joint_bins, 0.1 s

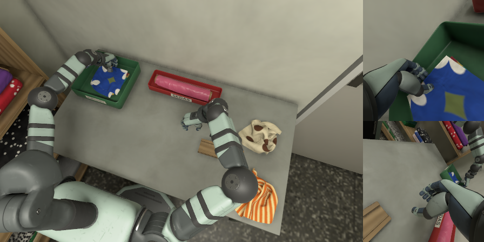R joints 136 36 43 92 39 -57 -119, 479 -182 114, 1 -9 -100, -17 98 -9, 33, tips 12 16 104, 18 62 105, 3 63 105, -11 63 102. L joints 111 28 44 50 39 -19 -54, 699 329 42, -2 1 -100, -100 0 2, 22, tips 12 -22 104, 18 -57 105, 3 -57 105, -10 -57 102. Torso joints 591. Base. Camera 141 -262 957, 39 15 -91, 34 -94 -1

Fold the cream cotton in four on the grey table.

128 128 128 128 128 128 128 106 128 128 128 128 128 128 128 128 128 128 128 128 129 129 128 130 128 129 128 70 128 128 128 128 128 128 128 128 128 128 128 128 128 128 128 128
